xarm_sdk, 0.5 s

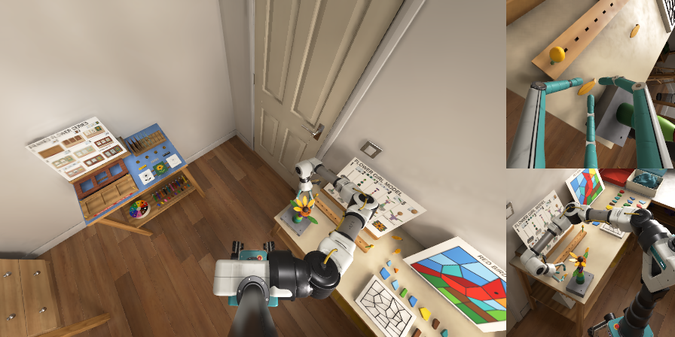R 401 -365 49, -51 -26 -82, -76 58 29, 37, tips 0 -25 200, 22 13 200, -21 12 200. Base. Camera 52 -8 1155, 49 1 -87, 2 -100 0
arm.set_servo_cartesian([401.1, -364.9, 49.0, 160.7, -29.5, -117.8])
arm.set_gripper_position(179)
arm.move_thumb(0.0, -24.7, 199.5)
arm.move_index(21.6, 12.7, 199.7)
arm.move_middle(-21.2, 12.4, 199.6)
base.move(0.0, 0.0, 0.0)

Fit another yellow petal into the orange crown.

arm.set_servo_cartesian([388.1, -360.4, 18.9, 161.2, -29.2, -116.9])
arm.set_gripper_position(180)
arm.move_thumb(0.0, -25.3, 199.6)
arm.move_index(22.2, 12.6, 199.9)
arm.move_middle(-21.5, 12.5, 199.7)
